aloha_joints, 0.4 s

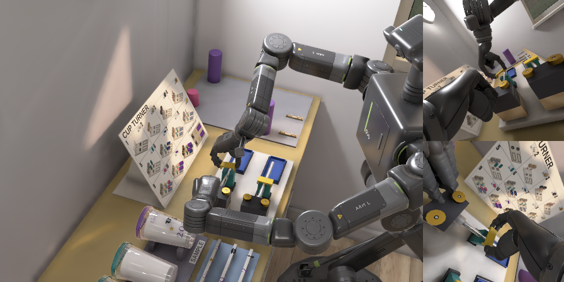R joints 99 22 -107 98 68 -89 98, 482 -101 921, -22 -11 -97, 90 -39 -16, 43, tips 15 18 124, 24 76 125, 6 76 125, -10 43 56, -22 42 51. L joints 68 18 -64 43 133 -83 -91, 536 36 917, -16 -53 -84, 18 82 -55, 0, tips 21 -44 80, 17 -51 125, 6 -43 75, -10 -40 67, -22 -39 60. Torso joints 299. Base. Camera 669 1136 2029, -8 -77 -63, -100 6 6
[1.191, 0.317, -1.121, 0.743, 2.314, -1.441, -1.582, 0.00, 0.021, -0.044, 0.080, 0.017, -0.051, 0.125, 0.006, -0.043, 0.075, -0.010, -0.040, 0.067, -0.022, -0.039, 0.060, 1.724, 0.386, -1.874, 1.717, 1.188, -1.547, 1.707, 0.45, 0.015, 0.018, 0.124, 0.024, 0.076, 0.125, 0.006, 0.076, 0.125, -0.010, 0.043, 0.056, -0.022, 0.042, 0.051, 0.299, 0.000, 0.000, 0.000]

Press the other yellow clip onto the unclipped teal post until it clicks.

[1.180, 0.308, -1.131, 0.726, 2.300, -1.436, -1.594, 0.00, 0.021, -0.044, 0.080, 0.017, -0.050, 0.125, 0.006, -0.043, 0.075, -0.010, -0.040, 0.067, -0.023, -0.039, 0.061, 1.710, 0.383, -1.880, 1.709, 1.176, -1.538, 1.709, 0.29, 0.017, 0.049, 0.115, 0.022, 0.061, 0.122, 0.006, 0.060, 0.120, -0.011, 0.043, 0.055, -0.021, 0.041, 0.051, 0.299, 0.000, 0.000, 0.000]
